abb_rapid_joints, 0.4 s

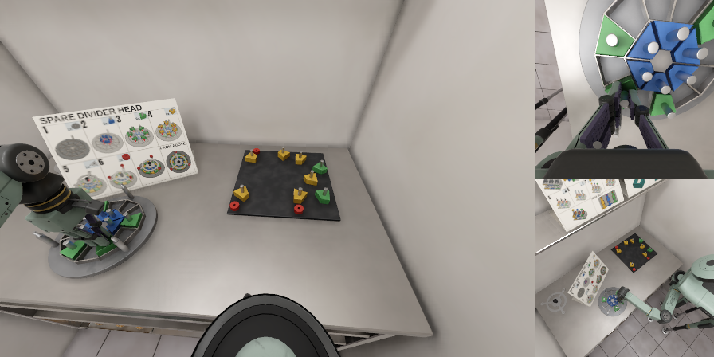R joints -109 99 80 98 80 99 100, 490 439 69, 0 0 -100, 100 -1 0, 11. Torso joints 592. Base. Camera 239 -2 507, 73 -2 -68, -2 -100 0
MoveAbsJ [-108.7,99.0,79.7,97.7,79.5,98.8,99.8], vmax, fine, tool0;
g_MoveTo 10.9;
Set_torso [592.3];
Set_base [0.0,0.0,0.0];

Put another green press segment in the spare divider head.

MoveAbsJ [-108.8,98.5,80.2,98.0,80.1,98.4,99.7], vmax, fine, tool0;
g_MoveTo 26.1;
Set_base [0.0,0.1,0.0];
